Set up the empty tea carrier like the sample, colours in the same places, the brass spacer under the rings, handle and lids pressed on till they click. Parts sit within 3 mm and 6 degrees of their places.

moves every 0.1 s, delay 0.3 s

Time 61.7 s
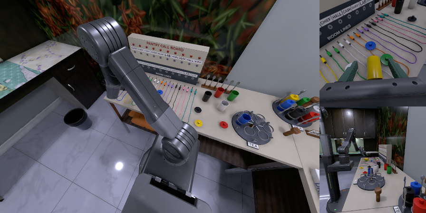C555 R469650392572562531540500408078e459537335

R501500499
R502500499
hold
R502499500
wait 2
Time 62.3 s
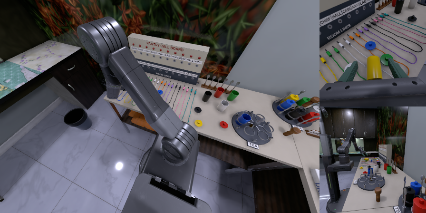C555 R469650392572562531540500408078e459537335

R500509499
R500519499500499501500
R500526499
R500528500
R500529500
R501527499
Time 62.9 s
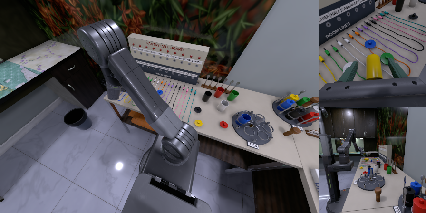C555 R469654392571563532541500409078e457539336

R501520499500500500500
R501513500
R501506500
R501502499
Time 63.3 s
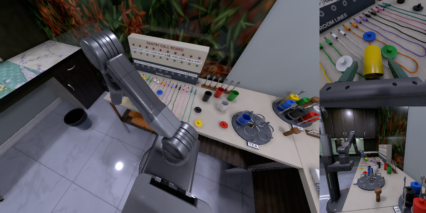C555 R469666392571563532541500409078e452548341

hold
R501499499500500500462
hold
hold
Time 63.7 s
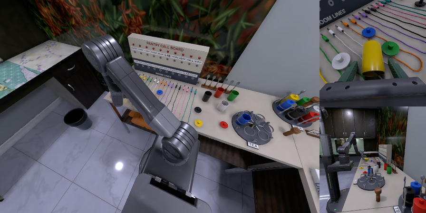C555 R469670392571563532541500409078e450551342

hold
hold
hold
hold
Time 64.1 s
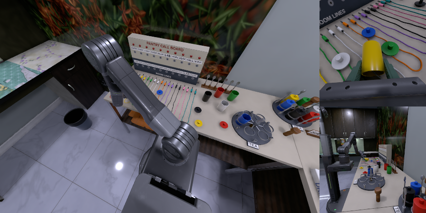C555 R469670392571563532541500409052e450551342

hold
R501489500499499502500
R502476499498498505500
R506464498497498508500
R512458496496497509500
R523460494495497509500
R532466492495496509500
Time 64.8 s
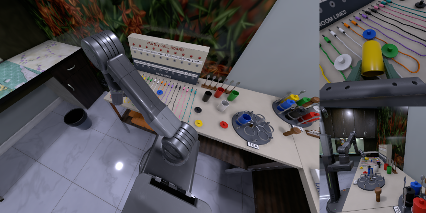C555 R470667392569565532542500409052e454545340

R540476491495496509500
R545484490495497509500
R549491488495497509500
R551495487494496509500
